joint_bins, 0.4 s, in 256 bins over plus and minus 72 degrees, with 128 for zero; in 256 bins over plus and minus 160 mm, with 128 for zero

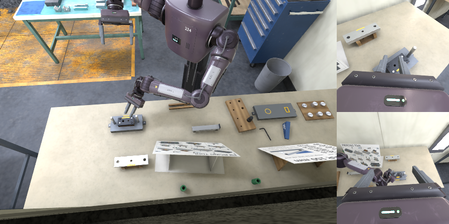R joints 130 66 -79 126 -71 19 -59, 451 -127 1414, 57 49 -65, 69 -72 6, 110. L joints 59 13 -84 89 -44 -76 -51, 567 -48 1006, 76 4 -65, 6 -100 1, 30. Torso joints 861. Base. Camera 791 434 1922, -37 -29 -88, -64 77 2

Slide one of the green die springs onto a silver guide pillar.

128 128 128 128 128 128 128 255 111 155 152 160 107 123 130 117 128 128 128 128
